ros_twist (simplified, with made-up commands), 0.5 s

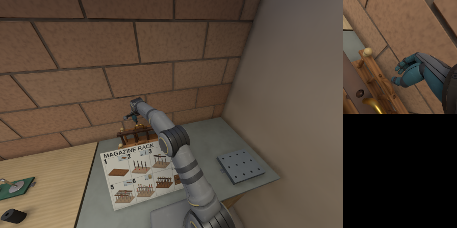R 654 203 206, 0 0 -100, 96 27 0, 17, tips 13 25 104, 19 54 105, 6 54 105. Base. Camera 23 131 719, 76 -22 -61, -28 -96 0

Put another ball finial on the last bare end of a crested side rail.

twist: {linear: {x: 0.000, y: 0.005, z: -0.001}, angular: {x: 0.00, y: 0.00, z: 0.00}}
gripper: {position: 0.017}
thumb: {thumb_x: 0.000, thumb_y: 0.000, thumb_z: 0.000}
index: {index_x: 0.000, index_y: 0.000, index_z: 0.000}
middle: {middle_x: 0.000, middle_y: 0.000, middle_z: 0.000}
cmd_vel: {linear: {x: 0.003, y: -0.024}, angular: {z: 0.001}}
